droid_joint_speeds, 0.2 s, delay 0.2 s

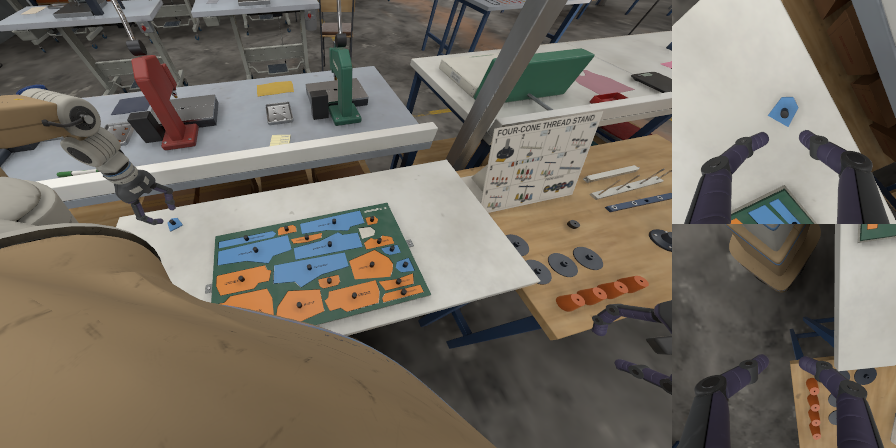R joints 118 55 -122 120 -75 9 119, 328 -356 181, 0 0 -100, 84 54 0, 34, tips 0 -26 146, 0 25 146. L joints 72 93 -97 74 -66 8 -96, 192 670 70, 0 -2 -100, 98 20 0, 34, tips 0 26 146, 0 -25 147. Torso joints 567. Base. Head 28 56. Camera 79 35 604, 49 26 -83, 47 -88 0

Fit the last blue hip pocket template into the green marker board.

[0.00, 0.00, 0.00, 0.00, 0.00, 0.00, 0.00, 0.73, 0.000, 0.000, 0.000, 0.000, 0.000, 0.000, -0.09, -0.06, -0.08, -0.07, 0.16, 0.07, 0.02, 0.73, 0.000, 0.000, 0.000, 0.000, 0.000, 0.000, 0.000, 0.000, 0.000, 0.00, 0.00, 0.00]
